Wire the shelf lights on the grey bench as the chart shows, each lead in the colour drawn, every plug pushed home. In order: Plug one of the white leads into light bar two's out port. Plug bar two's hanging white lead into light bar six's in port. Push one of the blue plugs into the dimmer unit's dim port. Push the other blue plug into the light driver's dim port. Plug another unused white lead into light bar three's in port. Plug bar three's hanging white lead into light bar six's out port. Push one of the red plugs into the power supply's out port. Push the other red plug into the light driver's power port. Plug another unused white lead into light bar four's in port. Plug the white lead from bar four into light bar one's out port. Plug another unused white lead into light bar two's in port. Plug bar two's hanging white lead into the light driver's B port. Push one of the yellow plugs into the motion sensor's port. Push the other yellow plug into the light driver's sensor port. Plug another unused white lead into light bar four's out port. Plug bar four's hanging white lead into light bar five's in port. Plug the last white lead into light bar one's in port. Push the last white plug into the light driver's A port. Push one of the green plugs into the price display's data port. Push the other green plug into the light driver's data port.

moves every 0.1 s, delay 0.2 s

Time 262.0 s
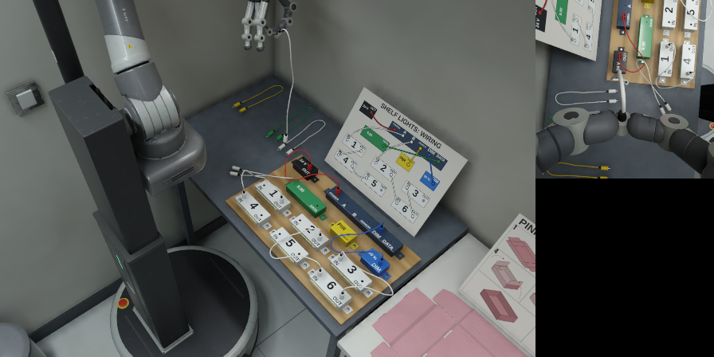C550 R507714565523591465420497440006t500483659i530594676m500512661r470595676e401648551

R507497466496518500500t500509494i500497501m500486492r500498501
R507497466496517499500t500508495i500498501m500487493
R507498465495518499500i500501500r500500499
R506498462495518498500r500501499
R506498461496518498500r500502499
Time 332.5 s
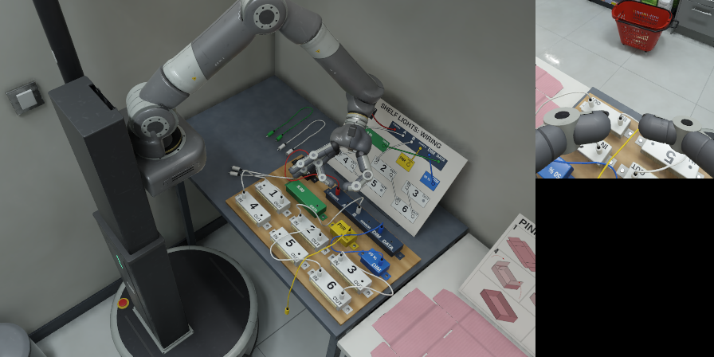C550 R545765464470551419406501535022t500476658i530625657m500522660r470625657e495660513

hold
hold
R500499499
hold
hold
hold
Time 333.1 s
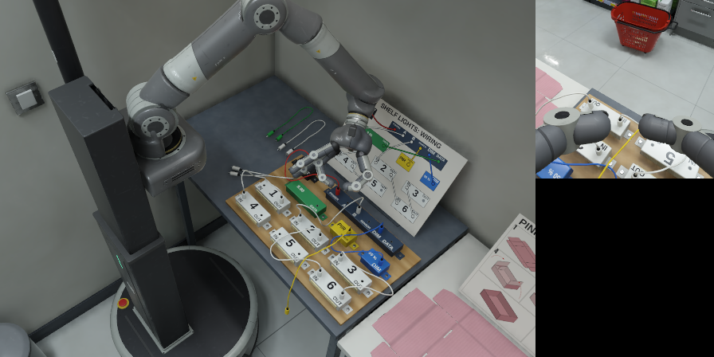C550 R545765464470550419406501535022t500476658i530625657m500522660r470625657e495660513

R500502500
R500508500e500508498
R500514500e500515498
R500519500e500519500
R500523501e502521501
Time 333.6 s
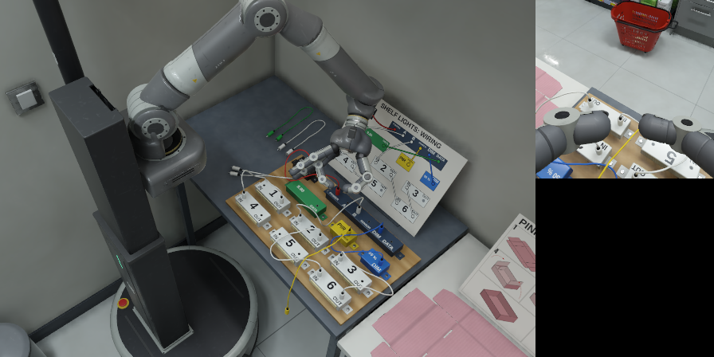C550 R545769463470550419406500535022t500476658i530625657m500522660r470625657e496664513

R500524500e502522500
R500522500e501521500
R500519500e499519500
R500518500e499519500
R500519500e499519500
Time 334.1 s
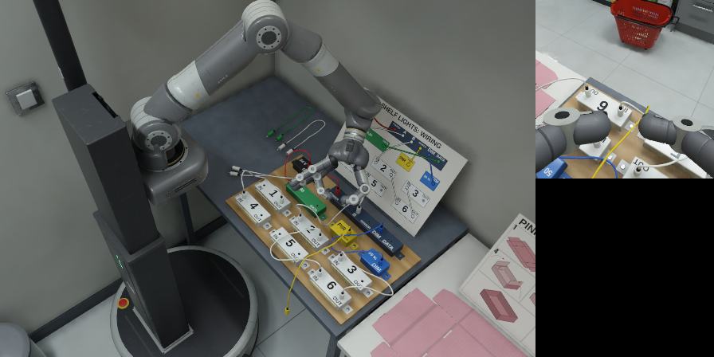C550 R545781464470550419406500535022t500476658i530625657m500522660r470625657e496676513

R500520500e500520500
R500519500e500520500
R500520500e500520500
R500519500e500519500
R500519500e500519500
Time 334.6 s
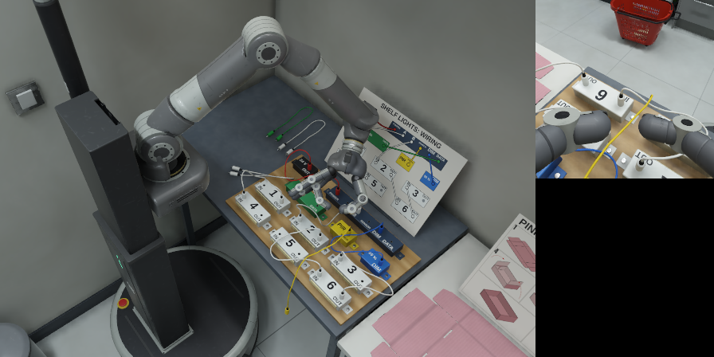C550 R545792464470550419406501535022t500476658i530625657m500522660r470625657e496687513

R500518500e499519500
R500519500e499519500
R500516500e498518499
R500511500e497513499
hold
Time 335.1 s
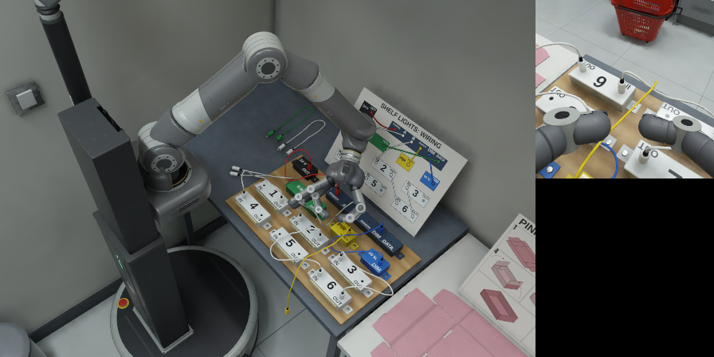C550 R545803464470550419406501535022t500476658i530625657m500522660r470625657e496697513

hold
hold
hold
hold
R488501498502501497500t500496500m500504500
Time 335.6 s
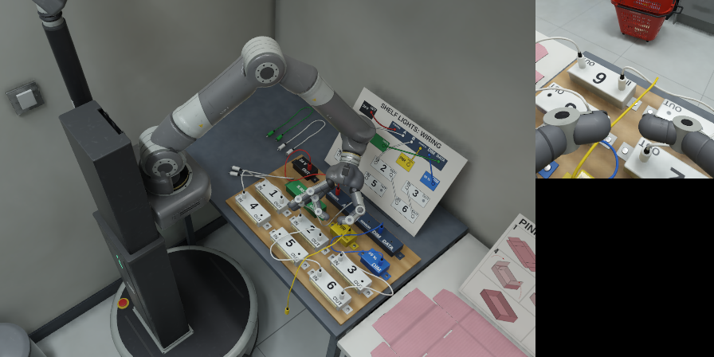C550 R545803464470550419406501535022t500476658i530625657m500522660r470625657e496699513

R476502496504502494500
R464501492506503491500
R456501488509503490500
R451499483511500493500
R451497478512497497500
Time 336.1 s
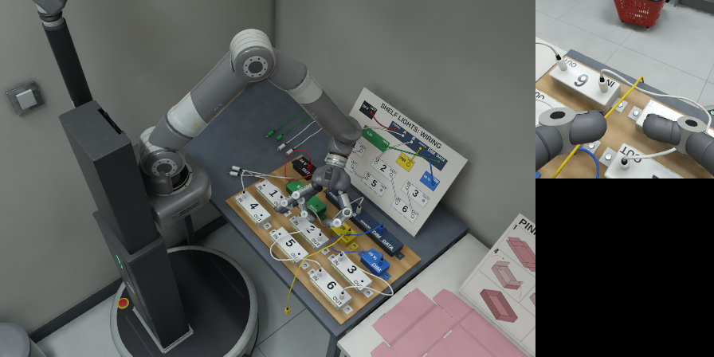C550 R530805460474561425408509539029t500473658i530625657m500525660r470625657e484687506

R454494474512493501500
R458492471512490504500
R464492468512489502500
R471494468512490498500
R484497474510496491500
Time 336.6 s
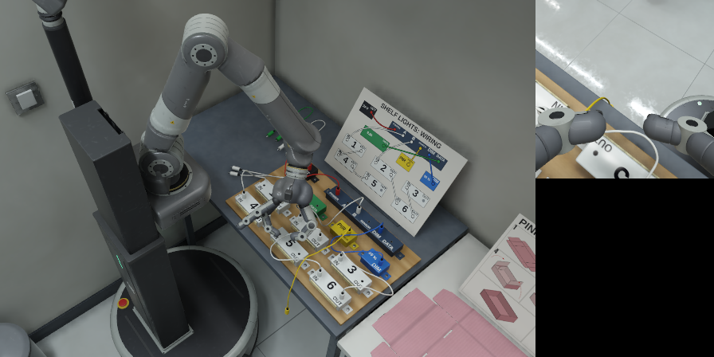C550 R506802446485576437403502525030t500473658i530625657m500525660r470625657e457670494

R497501481509502486500
R506503487508505484500
R510504490507506484500
R510504492506507485500
R511504493507508484500
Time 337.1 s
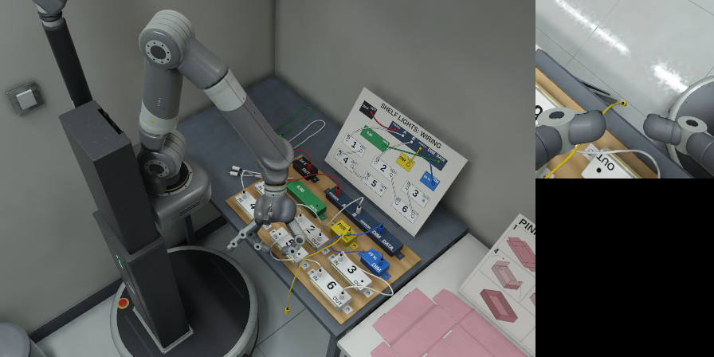C550 R504803436505587451407522529030t500473658i530625657m500525660r470625657e442666490

R511505493508508484500
R510505492508507485500
R510505492508507485500
R511505493509507485500
R510505492509507486500
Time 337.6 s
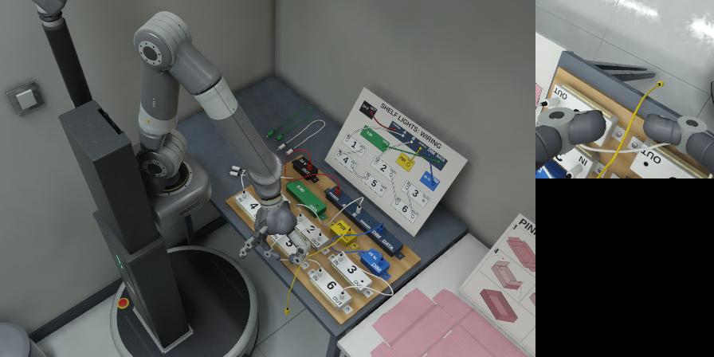C550 R511806432524589461422542547030t500473658i530625657m500525660r470625657e441666488

R510505491510507486500
R508506491510508486500
R505508489511508487500
R502510488512507487500
R498513486512508487500
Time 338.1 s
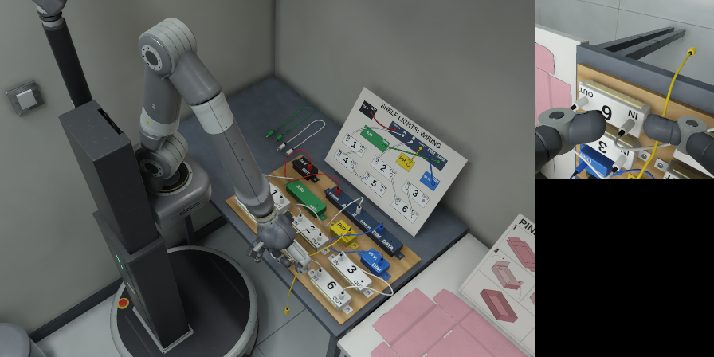C550 R516809427542586472443549566030t500473658i530625657m500525660r470625657e444667482

R494515485512508489500
R490517483513508490500
R485519481514508490500
R482521479514508491500
R480523478514509492500
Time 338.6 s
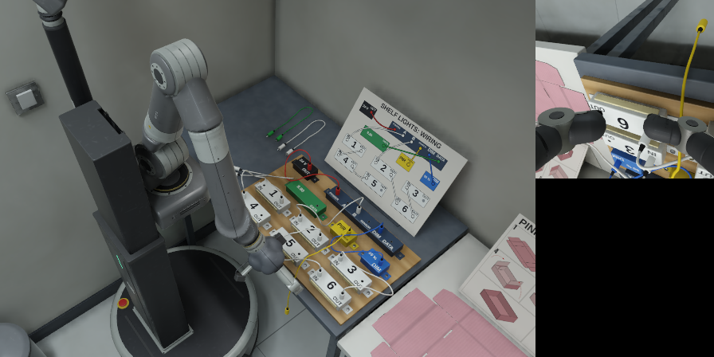C550 R512817419557581484466541585030t500473658i530625657m500525660r470625657e452673467

R479523477515509493500
R478524477515507493500
R478525479515505494500
R484524487512497498500e508528464
R491522496508488501500e517526476
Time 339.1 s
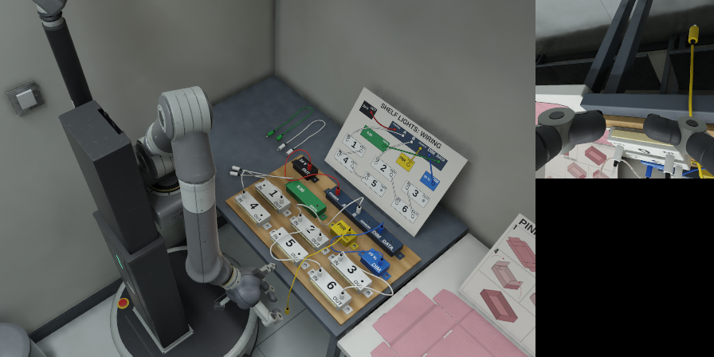C550 R501830407566575498484517597030t500473658i530625657m500525660r470625657e455686442

R496521502505483503500e517524481
R497519503504482502500e513523482
R498518504505482501500
R498518504505482500500
R498518503505483499500
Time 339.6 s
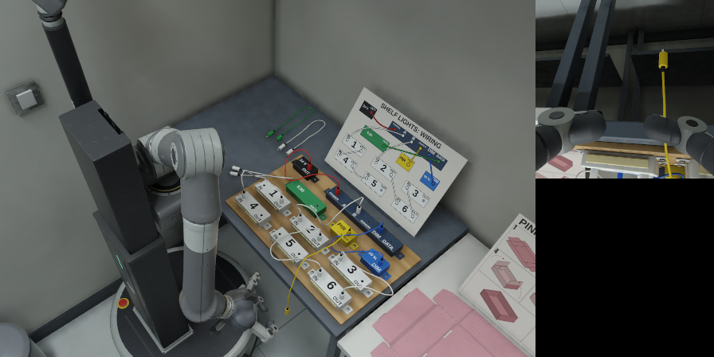C550 R497842408560575526455505589030t500472658i530625657m500525660r470625657e462700430

R498518504505483498500
R499518504505484496500
R500516503505485496500
R499513502505489497500
R499509502503492497500
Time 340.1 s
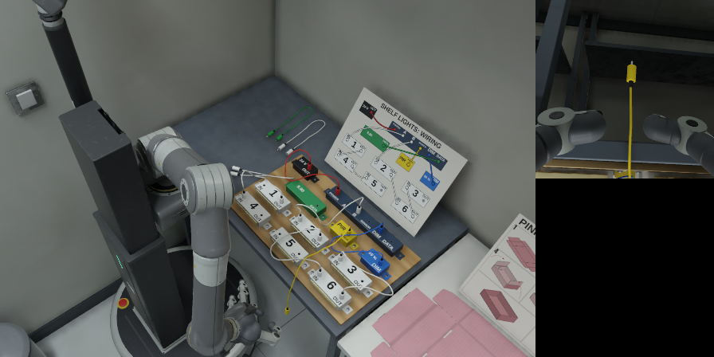C550 R496851410551569552429500570030t500472658i530625657m500525660r470625657e466716420

R499504502
R500501501
R500500500500500500500
hold
hold
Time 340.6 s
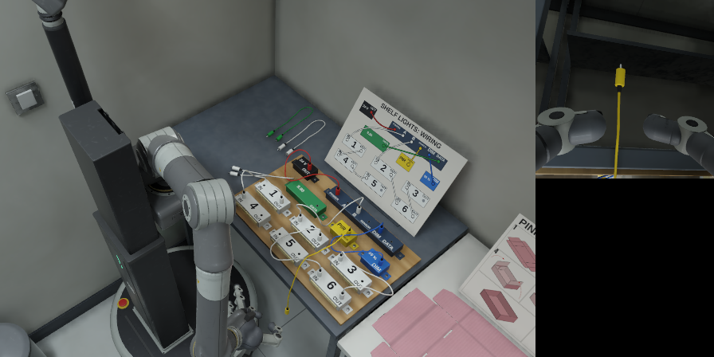C550 R496854411549566557424500565030t500472658i530625657m500525660r470625657e466721417

hold
hold
R500500501
hold
R501500501
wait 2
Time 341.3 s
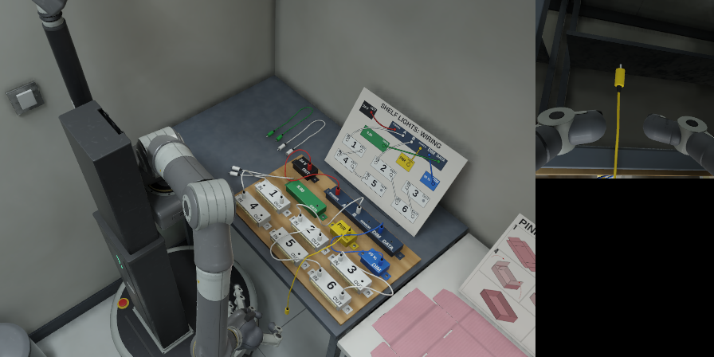C550 R496854411549566557424500565030t500472658i530625657m500525660r470625657e466721417

hold
R504506505501500500500t500502500m500498500
R510514510
R516521515501500501500
R518525518
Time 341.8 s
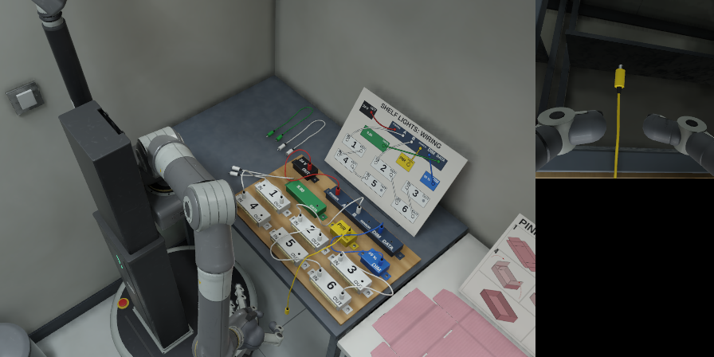C550 R498857414549565558424500565027t500474658i530625657m500524660r470625657e467723417

R517523519501501501500
R516518517
R514513515
R513510515
R512509515
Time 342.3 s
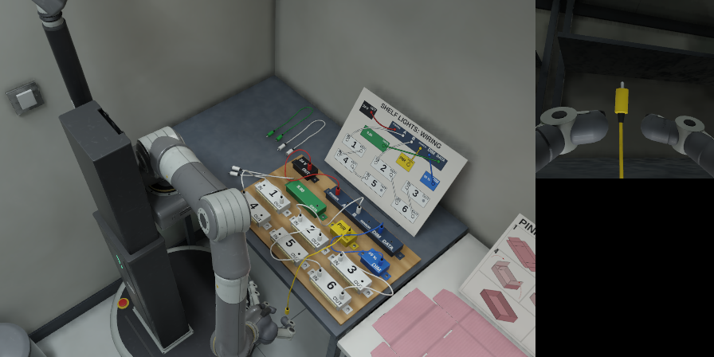C550 R508868423549565559424497565026t500474658i530625657m500524660r470625657e474731417

R510507512
R505504507
hold
R500499500
hold
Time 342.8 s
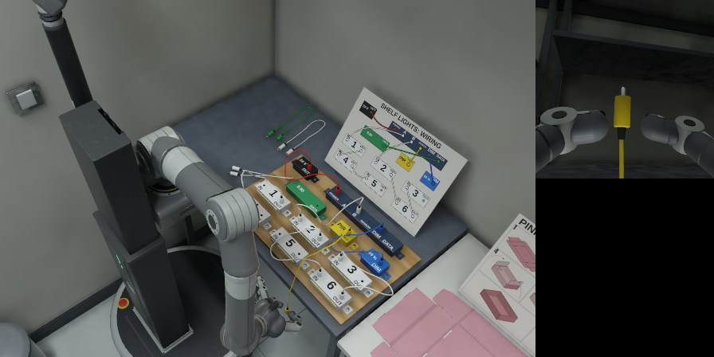C550 R512871428549565559424497565026t500474658i530625657m500524660r470625657e478733419

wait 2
R501501501i500500501m500498499
R502501502t500503498i500496503m500494497r500498502
Rt500504500i500499501m500495500r500500499
Rt500504500m500496501
Rt500503501i500504496m500497502r500501499
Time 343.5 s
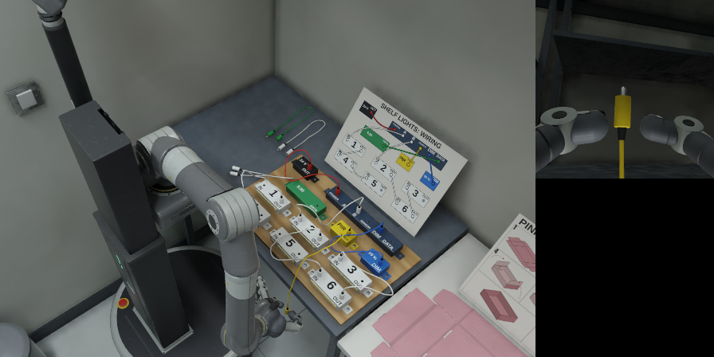C550 R512871428548565559424498565022t500475657i530622659m500520659r470624658e478733419

Rt500503500m500495500
Rt500504500m500495500
Rt500504500m500495500
Rt500501500m500498500
Rt500504497i500503497m500491495r500500499
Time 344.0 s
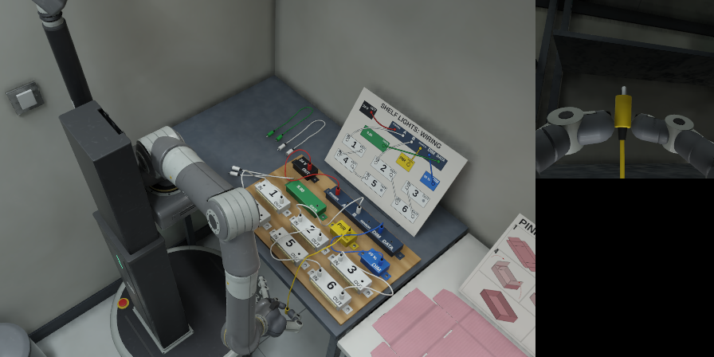C550 R512871428549565559424498565011t500480658i530620661m500515660r470622659e478733419

Rt500510493i500499500m500482488r500497503
Rt500514491i500496503m500476484r500493505
Ri500495504m500478485r500493506
Rt500515492i500496503m500477485r500492506
Ri500497502r500492505
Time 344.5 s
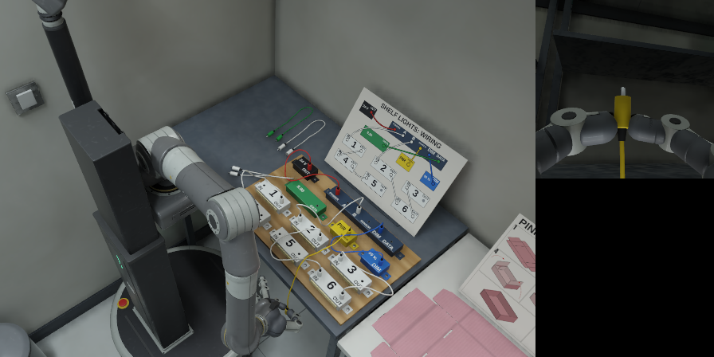C550 R512871428549565559424498565007t500482657i530613666m500512659r470616664e478733419

Rr500493505
Ri500499501r500494504
R500496499499500500500m500476485r500494504
R499487497497500499500r500498501
R497475494494500499500
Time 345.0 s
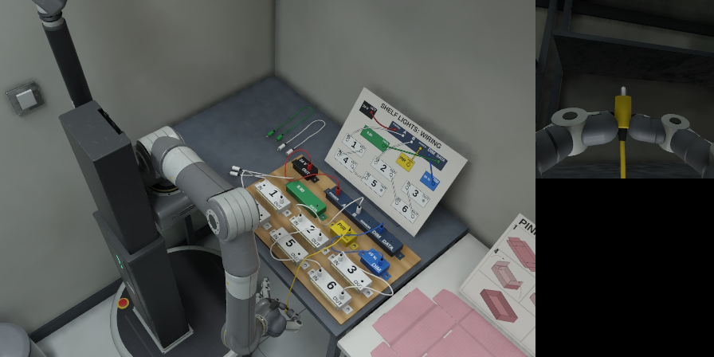C550 R512871428549565558424498565007t500482657i530607671m500513659r470606671e478732419

R496464491492500499500r500499500e492459515
R496455490492501499500e488453519
R496451492493504499500r500497502e484450523
R497449496495508499500r500496502
R498448500499512499500
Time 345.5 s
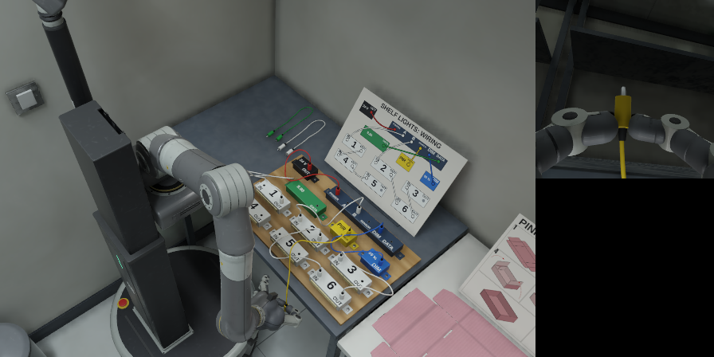C550 R511853424551571549426508567007t500482657i530608670m500512660r470603673e472709429

R499448503502515498500m500476484r500499500
R500448504503515497500r500498501
R501448503503515498500
R503448501504514500500
R508450502503512502500
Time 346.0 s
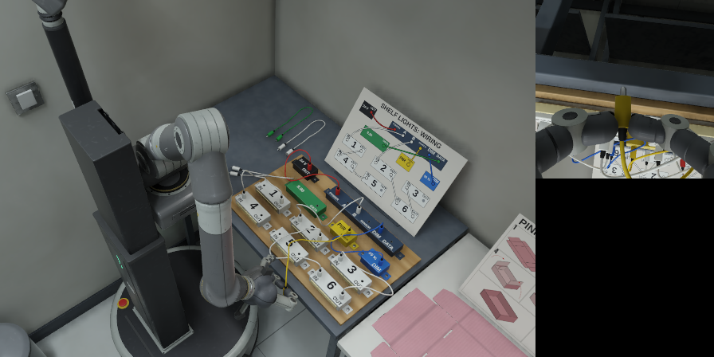C550 R510824424563570533446510583007t500482657i530608670m500512660r470599675e458684447

R516457507502511505500
R524469517501511507500
R531486530499510507500
R534498538499509504500
R537499538500510499500
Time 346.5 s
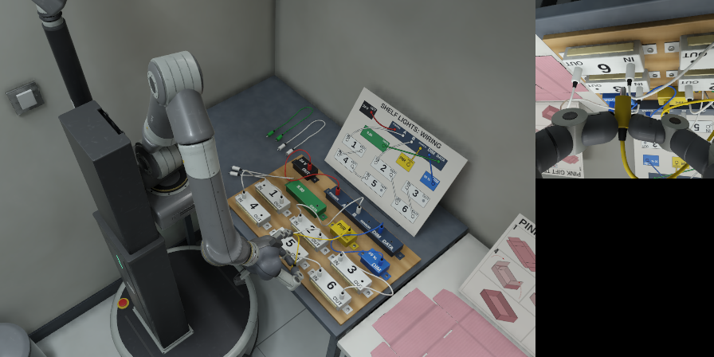C550 R519801429564574519467504594007t500482657i530608670m500512660r470598676e448670471

R538496535501510496500
R539493533501510495500
R541493532501510494500
R540494534500508495500
R538495534500507496500
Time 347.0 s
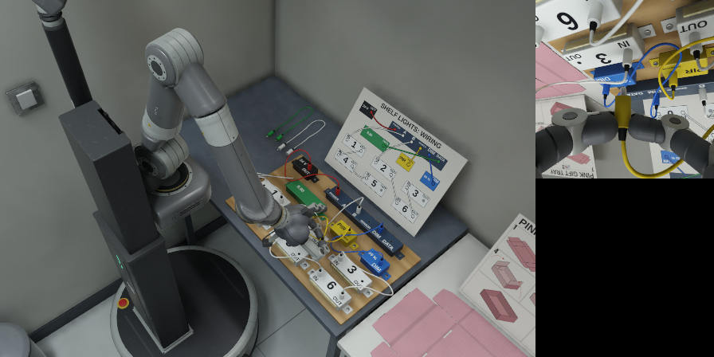C550 R541799449569572507486504599007t500482657i530608670m500512660r470598676e449669480

R536496533499507497500
R534497532498507498500
R531498530499506498500
R528499529499505498500
R528505527499505497500
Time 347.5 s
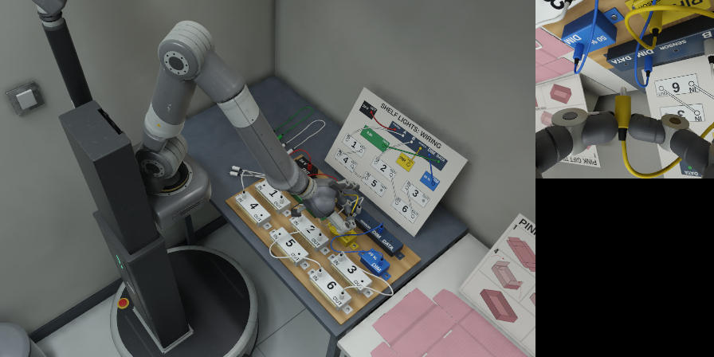C550 R561797467573568497500505600007t500482657i530608670m500512660r470598676e456670488

R529518527500506497500e535515522
R526531523502506497500e542521520
R518540514503505497500e544525514
R511539508503503497500e539525507
R506531505503502498500
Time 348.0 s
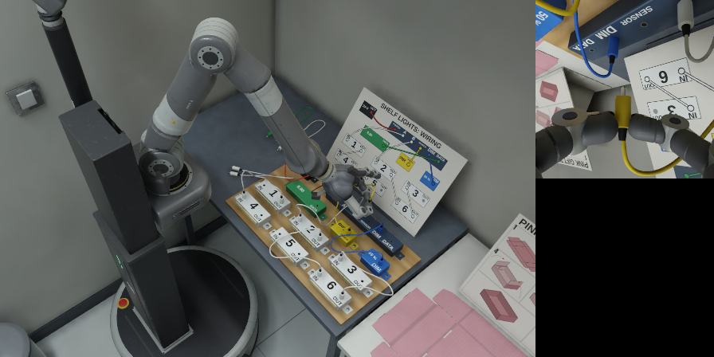C550 R576807481575566490511502599007t500482657i530608670m500512660r470598676e475679498

R503521502502501498500
R501510501
R500502500
hold
hold
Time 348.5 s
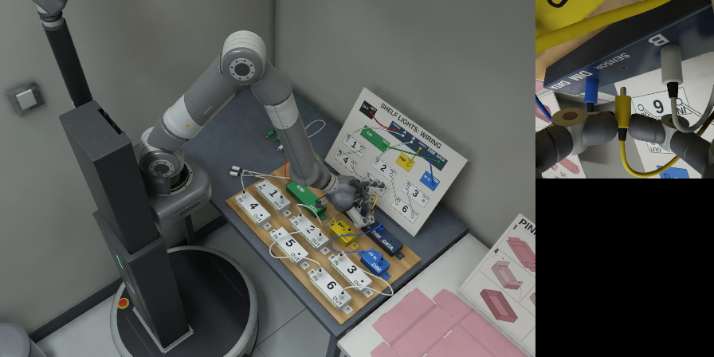C550 R579819483577564490514498599007t500482657i530608670m500512660r470598676e484686499

R499504499
R499508499
R499509500
R500508500
R500506500
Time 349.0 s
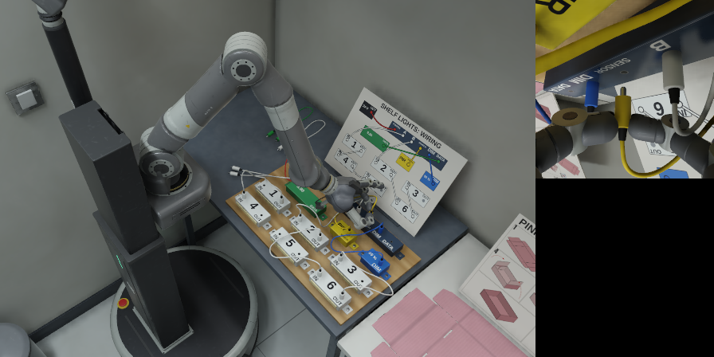C550 R578821482577564491514498599007t500482657i530608670m500512660r470598676e486687499

R500506499
R499505499
R499504500
hold
hold
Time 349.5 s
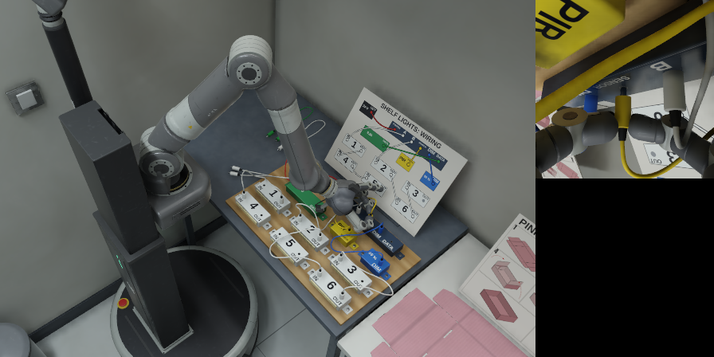C550 R578824483577564491514498599007t500482657i530608670m500512660r470598676e488689499

hold
R500503499
R500505499
R500506500
R500506500
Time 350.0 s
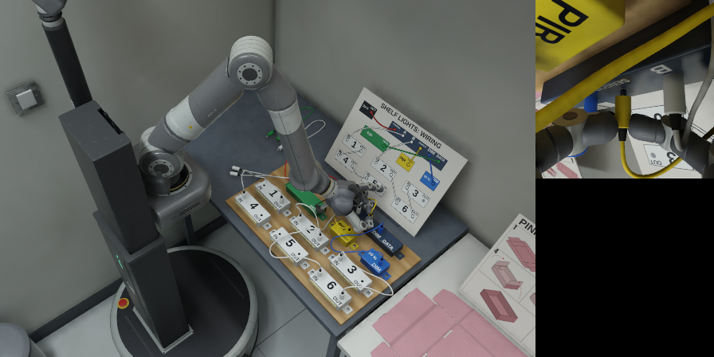C550 R578824482577563491514498599007t500482657i530608670m500512660r470598676e488689499

R500507499
R500508499
R500509500
R500510500
hold
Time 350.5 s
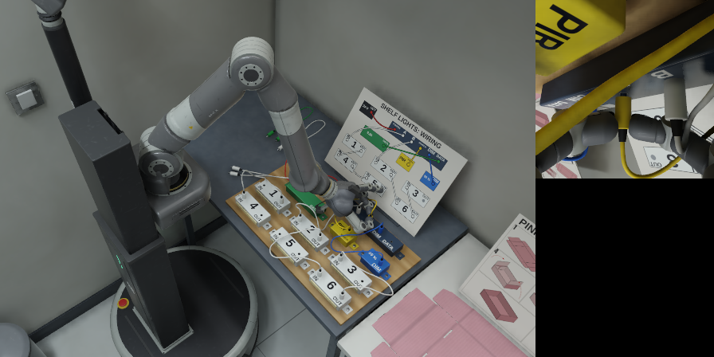C550 R579825482577563491514498599007t500482657i530608670m500513659r470598676e489690500

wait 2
R500504499
R499503499t500515492
Rt500511495i500504497m500482490r500507496
Rt500502499i500511491m500496497r500519488
Rt500496501m500506500r500519488
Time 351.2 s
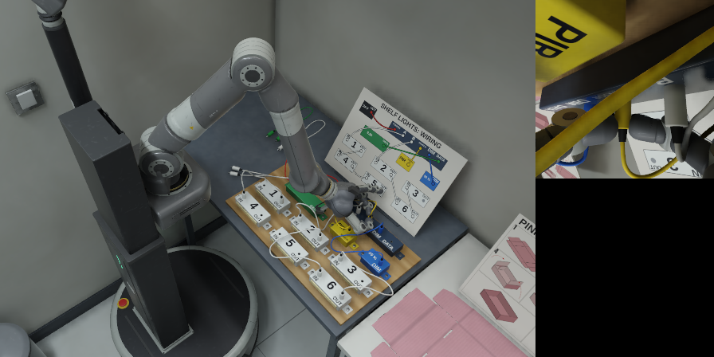C550 R579826482577564491513498599007t500482657i530608670m500513659r470598676e490691500

Ri500511491m500507501r500516489
R500502500t500495501i500509493m500507501r500512490
Rm500505501
hold
Rm500501500
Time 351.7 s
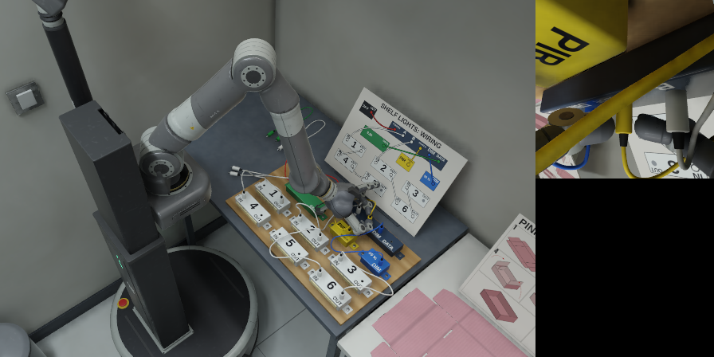C550 R578827482576564491514498599018t500478658i530624658m500520660r470621660e490691500

Rm500499500
Rm500498500
hold
Rt500502500m500498499r500499501
R499499500t500503499i500498501m500497498r500498502
R497491500t500502499i500499501m500498498
R494483499501500500500t500498500m500503500r500500501
R492482497501501500500t500487502i500501499m500514501r500501499
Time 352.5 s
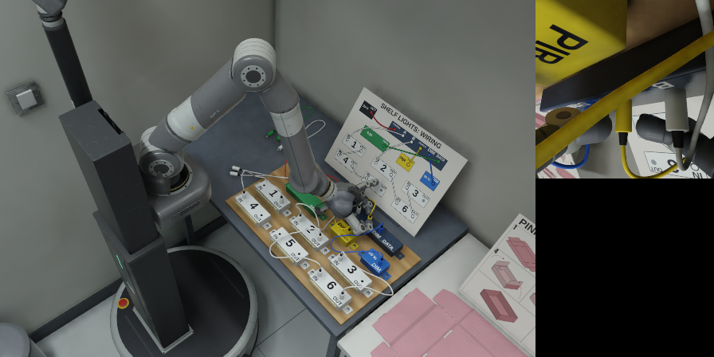C550 R578826482577564491514498599017t500478658i530623658m500519659r470623658e489690500

R494484495501501500500t500482506m500524512r500501499
R495486495502502500500t500478515i500501499m500532520r500501499
R494487493t500479516i500504497m500519515r500504496
R494487492501502500500m500508507
R494488492501502500500i500502498
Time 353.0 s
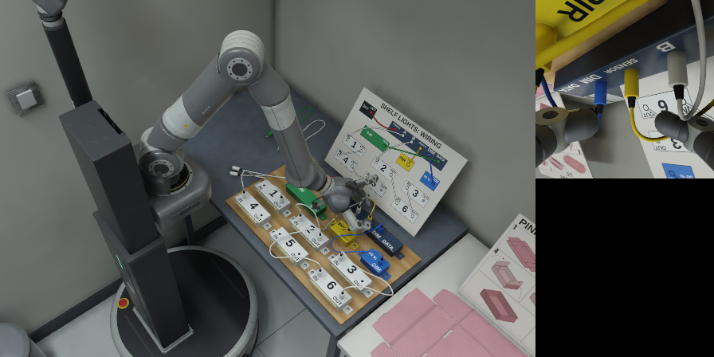C550 R575817480576564490516496599065t500459668i530622659m500548675r470622660e480683498

R492489492501502500500
R491489490501501500500m500499500
R489489487
R486490483
R484490482500499500500
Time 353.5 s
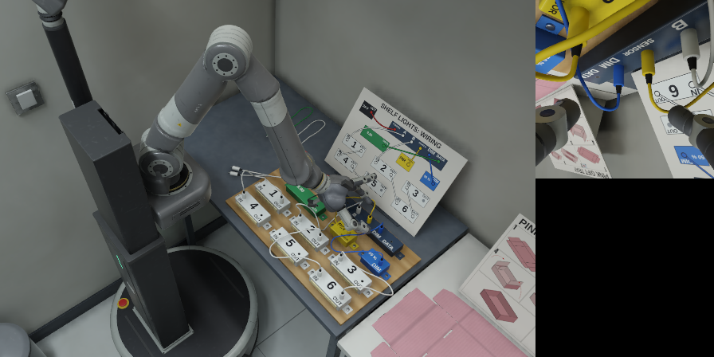C550 R570810475576564489519494598079t500448676i530625656m500550678r470622660e473678494

R482492481499499500500
R482492480499499500500
R482493480499498500500
R481493480498498500500
R482492482498498501500t500504498m500496498r500503497
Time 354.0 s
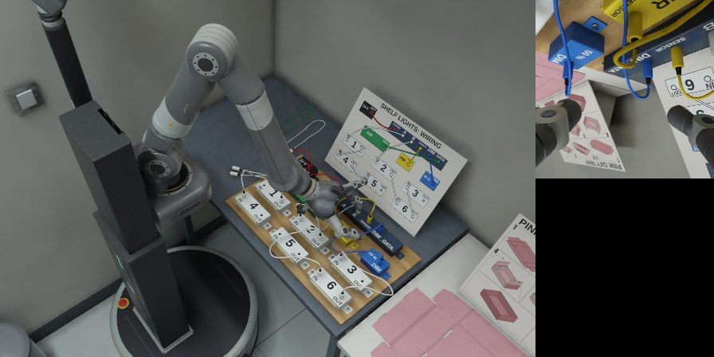C550 R561805465577564490517495598078t500449676i530625656m500550678r470622660e464674488

R484491489498497503500t500510490m500488486
R485490499497497506500t500512485m500488485
R492490516496496510500t500512485m500488486
R499490533495495514500t500510490m500489493
R502490541494494516500m500490497
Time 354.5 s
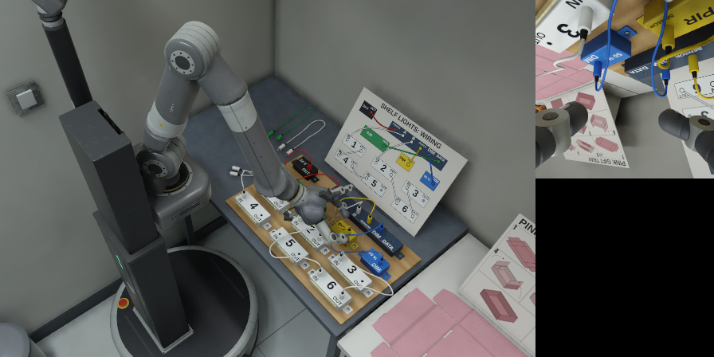C550 R551801460573568491511501599054t500459665i530625656m500537665r470621660e452669488

R502489543495494516500
R502489543495494517500t500502500m500494499
R501490544496493517500t500504502m500495500
R502491546497492517500t500507501
R502491545497492517500t500504500i500499501m500498499r500503497
